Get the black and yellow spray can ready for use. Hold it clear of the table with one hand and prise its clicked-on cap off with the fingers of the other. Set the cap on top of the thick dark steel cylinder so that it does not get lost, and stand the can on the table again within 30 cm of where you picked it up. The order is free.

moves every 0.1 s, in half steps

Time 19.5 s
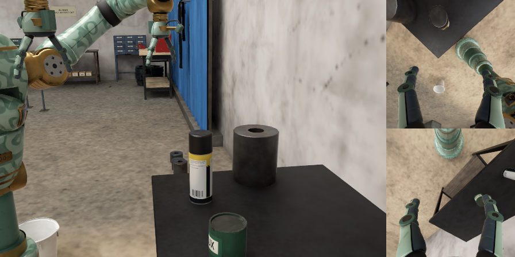C516 R435520409500600500560500580083t500451596i500549597e385488371 L480524484500600500440500420083t500550596i500451597e437492529

R496498499 L496498499
R503508507501496494500 L498506502497500495500
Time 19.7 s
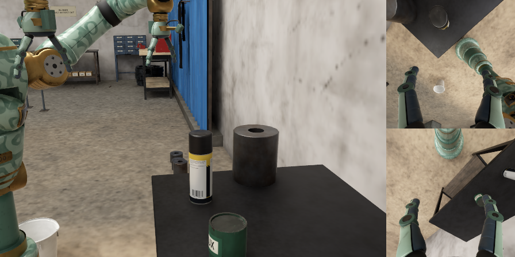C516 R435520409500600500560500580083t500450596i500549597e385488371 L480524484500600499440500420083t500550596i500451597e437492529

R513524518503488482500 L499516506492500488500
R525544533505480470500 L502530511487500484500
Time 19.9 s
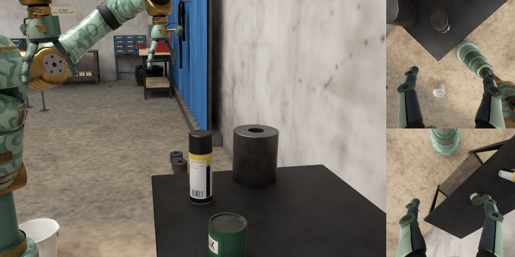C516 R438524411508600502555494583083t500450596i500549597e386489370 L481526484505600496440500420083t500550596i500451597e437495532

R535558543506476463500 L504540515484500477500
R541566548505472458500 L506548513480500472500
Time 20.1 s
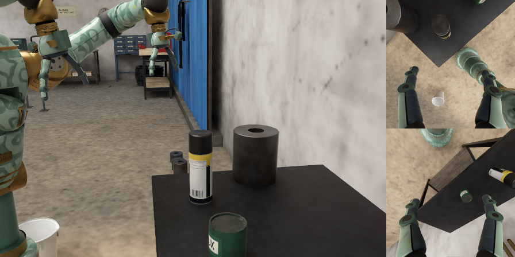C516 R443531416522597505545485588083t500450596i500549597e388492369 L482531486515598489440500420083t500550596i500451597e435501536

R542568550502470454500 L506552513477500470500
R544570550500472451500e528528503 L506556513477500470500
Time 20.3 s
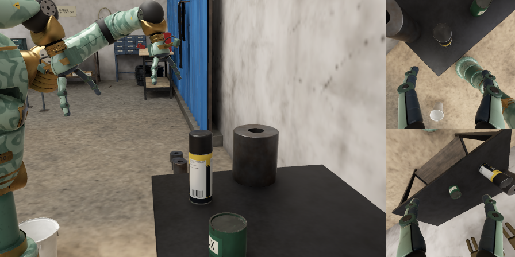C516 R448538422538592509532477592083t500450596i500549597e391496369 L483537487526595481440500420083t500550596i500451597e431506541

R544570550498472451500 L508556515477500470500
R544570550496474451500 L510556514477500470500
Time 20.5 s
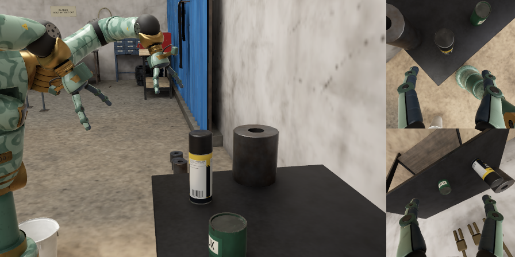C516 R453546428553584513518474595083t500450596i500549597e394499370 L485543489536589473440500420083t500550596i500451597e425507544

R544570550494474450500 L510556512477500470500
R544570550490476450500 L510558510475500469500
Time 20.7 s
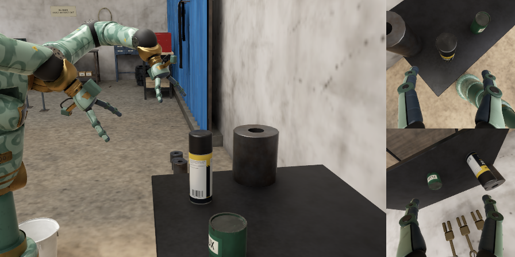C516 R459553433566573517504474596083t500450596i500549597e399504372 L486550490546582465440500420083t500550596i500451597e419508545

R544570550488478449500 L511556508475500467500
R546570550487480447500 L513556506477500468500
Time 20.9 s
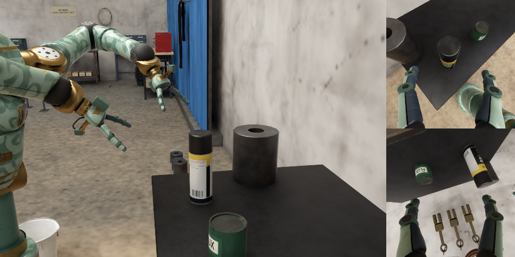C516 R464561439577561520492478597083t500450596i500549597e405512375 L488556491556572459440500420083t500550596i500451597e416509547

R546570550487482447500 L514556502477500470500
R545566548486486449500 L513550498476500472500
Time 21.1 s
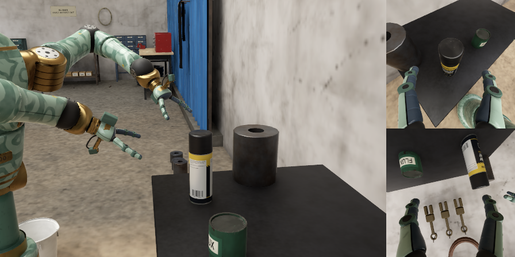C516 R469569445586546523482485597083t500450596i500549597e410524379 L490562491563562453440500420083t500550596i500451597e416512547

R543562546486488451500 L513544496480500474500
R534552540487492459500 L509536493487500482500
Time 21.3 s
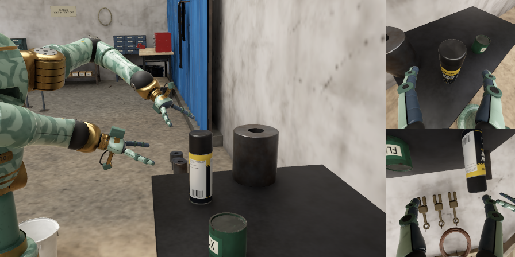C516 R474575450591532524476493597083t500450596i500549597e413535384 L492566490568553449440500420083t500550596i500451597e416520549

R522538528489494470500 L508528491493500491500
R511520516493496481500 L505516493
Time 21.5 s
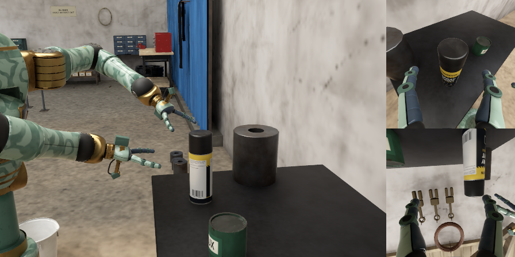C516 R476579453594524525474499597083t500450596i500549597e414542388 L493569489569550448440500420083t500550596i500451597e416526549

R503506505 L501506494
hold
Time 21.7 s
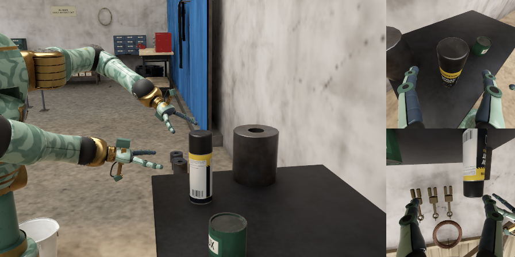C516 R477579453594523525474500597083t500450596i500549597e414544389 L493569489569550448440500420083t500550596i500451597e417527549

hold
hold
L498498502500500498500
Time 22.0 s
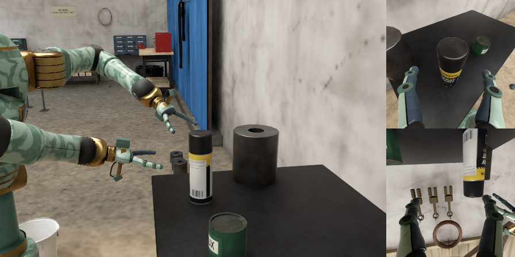C516 R477579453594523525474500597083t500450596i500549597e414543389 L493569489569550448440500420083t500550596i500451597e417527549

hold
R494496499 L496498499
